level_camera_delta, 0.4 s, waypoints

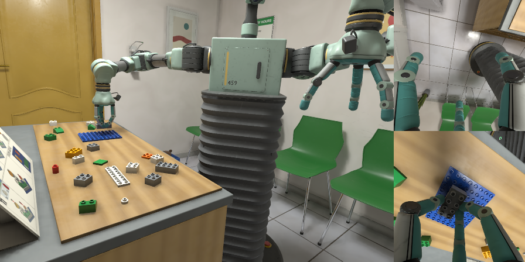R -403 238 1016, 0 100 0, 58 0 -81, 19, tips 0 -39 147, 6 4 146, -6 3 146. L 319 48 486, 0 100 0, -98 0 22, 142, tips 0 82 147, 71 -41 147, -71 -41 147. Base. Camera 298, 1 23 97, 100 -6 0

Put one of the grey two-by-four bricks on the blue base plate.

R503513510500502500485t500511497i488492492m512493492 L499500499
